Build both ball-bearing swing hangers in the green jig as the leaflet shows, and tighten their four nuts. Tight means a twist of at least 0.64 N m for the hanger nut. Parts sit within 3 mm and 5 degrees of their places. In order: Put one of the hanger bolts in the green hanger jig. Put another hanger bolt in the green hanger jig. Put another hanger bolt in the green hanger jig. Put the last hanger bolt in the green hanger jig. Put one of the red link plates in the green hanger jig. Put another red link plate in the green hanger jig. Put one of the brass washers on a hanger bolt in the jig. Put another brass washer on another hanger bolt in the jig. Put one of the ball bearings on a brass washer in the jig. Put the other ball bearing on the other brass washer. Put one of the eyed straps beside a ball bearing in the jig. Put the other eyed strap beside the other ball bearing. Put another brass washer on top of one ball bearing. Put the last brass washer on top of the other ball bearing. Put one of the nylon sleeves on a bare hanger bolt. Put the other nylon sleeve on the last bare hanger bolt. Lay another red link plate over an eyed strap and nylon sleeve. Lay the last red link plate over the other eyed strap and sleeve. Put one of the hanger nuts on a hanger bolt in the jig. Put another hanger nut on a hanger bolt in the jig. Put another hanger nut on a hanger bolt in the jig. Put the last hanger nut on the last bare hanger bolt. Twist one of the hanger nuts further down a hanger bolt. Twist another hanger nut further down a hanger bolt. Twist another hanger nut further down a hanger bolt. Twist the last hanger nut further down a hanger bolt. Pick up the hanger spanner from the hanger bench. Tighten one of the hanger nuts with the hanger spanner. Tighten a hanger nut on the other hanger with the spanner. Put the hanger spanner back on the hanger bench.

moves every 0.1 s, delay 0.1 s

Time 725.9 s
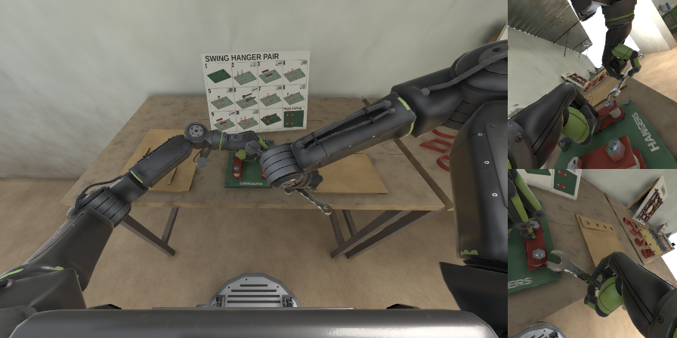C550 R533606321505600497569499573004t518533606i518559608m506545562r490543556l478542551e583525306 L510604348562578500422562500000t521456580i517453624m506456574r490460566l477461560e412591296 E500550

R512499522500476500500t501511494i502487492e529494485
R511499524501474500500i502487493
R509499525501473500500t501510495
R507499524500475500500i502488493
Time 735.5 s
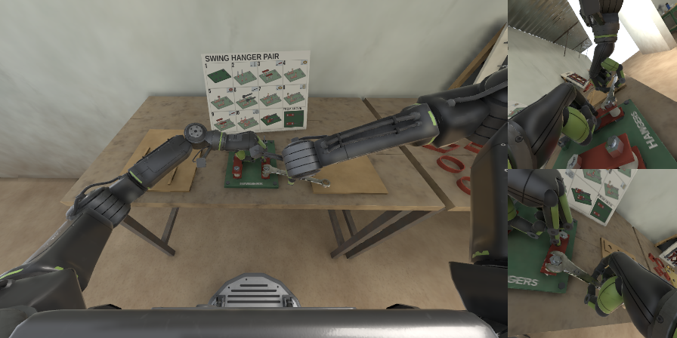C550 R531608332504600499536499593003t517533606i518559608m506545562r490543556l478542551e591530304 L509605348562578499422562500000t521456580i517450625m506456574r490460566l477461560e412591296 E500550

hold
R499500494500504500500 Li499498500
R498500492500508500500 Li499498500
R498500493 Li499498500
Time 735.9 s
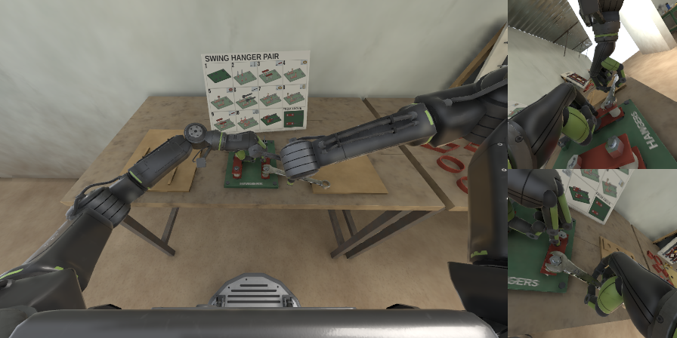C550 R531608331504600499542499591003t517534606i518559608m506545562r490543556l478542551e589530305 L509605348562578499422562500000t521456580i517449625m506456574r490460566l477461560e412591296 E500550

Li499498500
hold
hold
R499499494499504500500
R498499492499507500500e490499504
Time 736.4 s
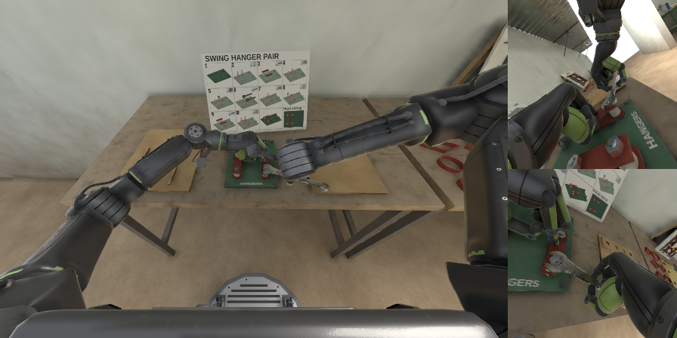C550 R531608330504600499543499590003t517534606i518559608m506545562r490543556l478542551e588530305 L509605348562578499422562500000t521456580i517449625m506456574r490460566l477461560e412591296 E500550

R498500493500505500500e491497503
Re495498501
hold
hold
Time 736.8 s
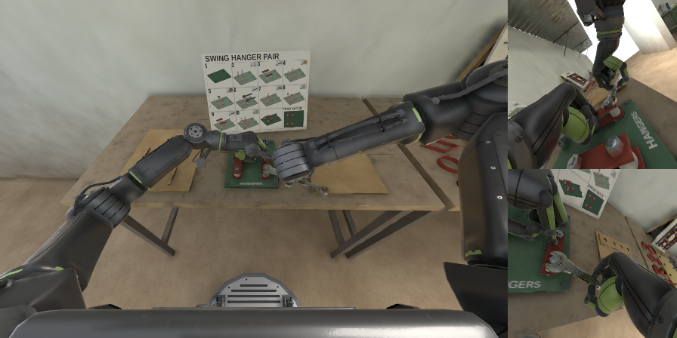C550 R530608329504600499549499587003t517534606i518559608m506545562r490543556l478542551e586529306 L509605348562578499422562500000t521456580i517449625m506456574r490460566l477461560e412591296 E500550

R498499495499503500500
R497499492499507500500
R496500491500509500500
R496500491500509500500
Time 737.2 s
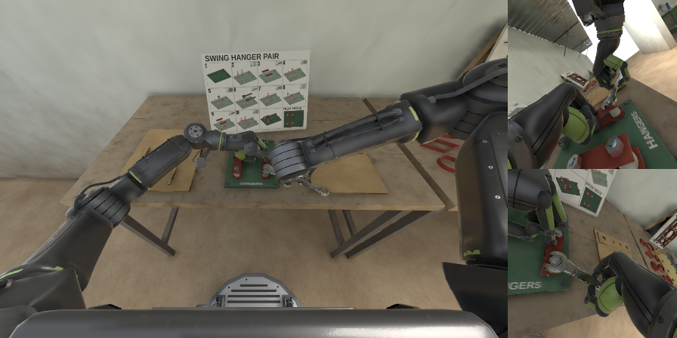C550 R530608327504600499556499583003t517534606i518559608m506545562r490543556l478542551e584530307 L509605348562578499422562500000t521456580i517449625m506456574r490460566l477461560e412591296 E500550

hold
R498500495499502500500
hold
hold
